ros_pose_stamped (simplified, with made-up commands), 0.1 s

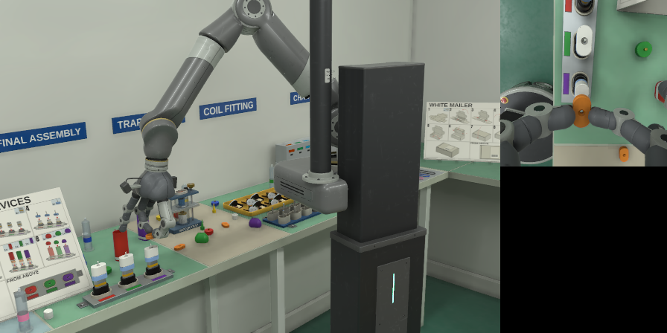R 193 520 925, 2 14 -99, 96 26 5, 13, tips 0 -21 158, 30 95 176, 0 15 160, -30 96 176. Base. Camera -1099 909 1434, 86 -46 -24, -48 -88 -3
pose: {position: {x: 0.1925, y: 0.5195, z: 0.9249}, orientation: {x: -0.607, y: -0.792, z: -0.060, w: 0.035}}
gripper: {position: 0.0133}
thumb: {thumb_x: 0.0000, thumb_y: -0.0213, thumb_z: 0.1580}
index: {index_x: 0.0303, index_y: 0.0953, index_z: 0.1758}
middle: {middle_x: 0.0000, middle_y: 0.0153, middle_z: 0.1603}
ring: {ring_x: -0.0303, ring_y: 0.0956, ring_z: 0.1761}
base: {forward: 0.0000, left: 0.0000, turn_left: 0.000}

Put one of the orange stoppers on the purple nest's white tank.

pose: {position: {x: 0.1931, y: 0.5194, z: 0.9233}, orientation: {x: -0.605, y: -0.793, z: -0.060, w: 0.039}}
gripper: {position: 0.0000}
thumb: {thumb_x: 0.0000, thumb_y: -0.0160, thumb_z: 0.1552}
index: {index_x: 0.0303, index_y: 0.0954, index_z: 0.1757}
middle: {middle_x: 0.0000, middle_y: 0.0060, middle_z: 0.1556}
ring: {ring_x: -0.0303, ring_y: 0.0952, ring_z: 0.1763}
base: {forward: 0.0000, left: 0.0000, turn_left: 0.001}
